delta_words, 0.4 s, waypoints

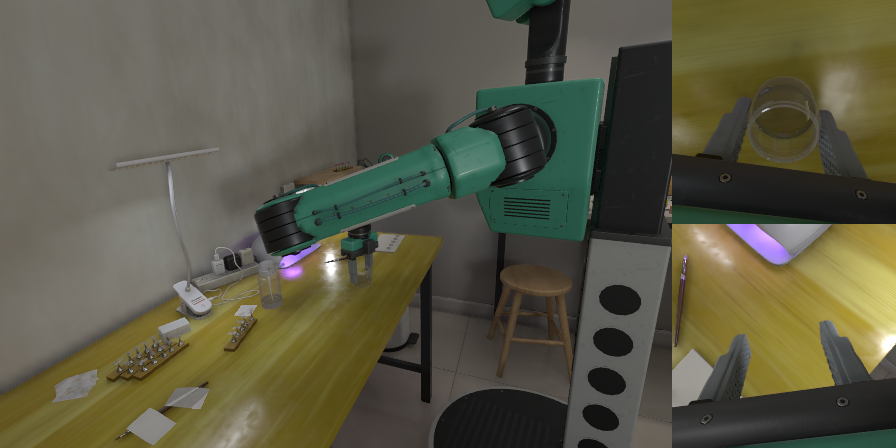R 58 348 1401, -64 71 -31, -43 0 90, 60. L 42 451 969, 0 100 -1, 70 1 71, 55. Base. Camera 1234, -2 29 96, 100 7 0

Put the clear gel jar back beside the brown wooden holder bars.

R right 0 L left 17 up 43 near 21 tipaway 0 close 10 B500500500
